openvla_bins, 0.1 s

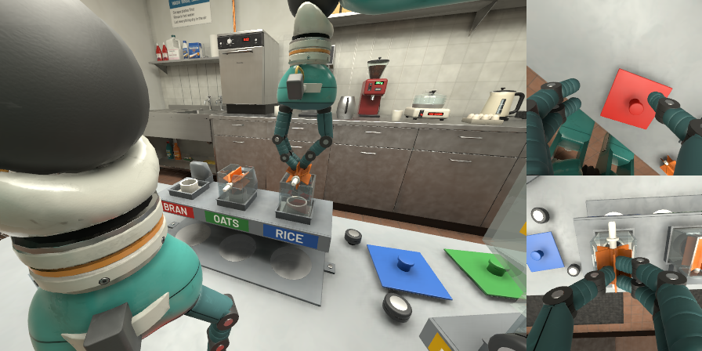R 66 -28 337, 0 92 39, -94 -13 31, 0, tips 0 -7 145, 12 8 146, -12 8 146. L -89 179 170, 0 92 39, 90 -17 39, 73, tips 0 46 146, 12 -45 147, -12 -45 147. Base. Head 0 23. Camera 341, 0 -92 -39

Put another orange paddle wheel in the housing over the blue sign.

128 133 130 128 128 128 0 128 128 128 128 128 128 128 128 128 128 128 128 128 128 128 149 128 128 128 128 128 128 128 128 128 128 128 128 128 128
